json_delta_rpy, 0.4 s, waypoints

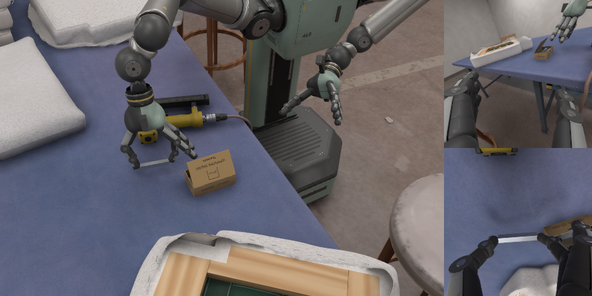R 451 -729 56, 30 -2 -95, 29 95 7, 67, tips 0 -44 145, 23 91 138, 0 41 147, -23 94 137. L 481 -299 57, 56 -81 -16, -81 -50 -32, 126, tips 0 76 145, 23 -74 147, 0 -74 147, -23 -74 147. Camera 1179 -935 812, -63 34 -70, 47 88 0

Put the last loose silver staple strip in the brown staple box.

{"right": {"position": {"x": 20.5, "y": 86.2, "z": 17.2}, "rotation": {"roll": 0.7, "pitch": -4.7, "yaw": 12.1}, "grip": 0.41, "thumb": {"thumb_x": 0.0, "thumb_y": 3.9, "thumb_z": 0.0}, "index": {"index_x": 0.0, "index_y": 2.7, "index_z": -1.8}, "middle": {"middle_x": 0.0, "middle_y": -6.3, "middle_z": -0.4}, "ring": {"ring_x": 0.0, "ring_y": 0.8, "ring_z": -1.2}}, "left": {"position": {"x": 0.3, "y": 0.1, "z": 0.0}, "thumb": {"thumb_x": 0.0, "thumb_y": -0.7, "thumb_z": 0.0}}}
